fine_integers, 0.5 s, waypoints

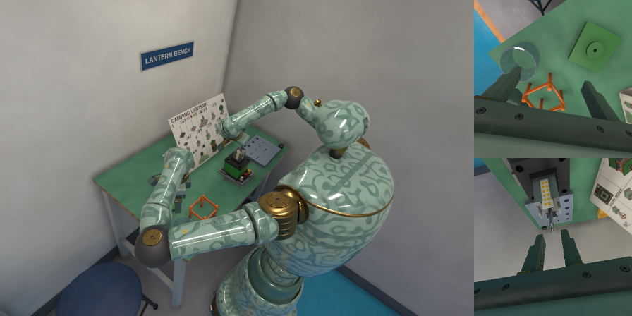R 468 -71 227, 12 -67 -73, 98 20 -2, 26. L 410 318 155, 0 0 -100, 86 -51 1, 96. Base. Camera -41 649 923, 43 -60 -67, -68 -70 20
46792,-7123,22664,15702,19434,-6369,2607,40993,31850,15523,27211,15605,46,9642,0,0,0

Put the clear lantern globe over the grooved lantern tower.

48716,-17419,23281,17305,21287,-4430,2607,33733,33650,10533,25596,18285,-27,9642,-4,16,2
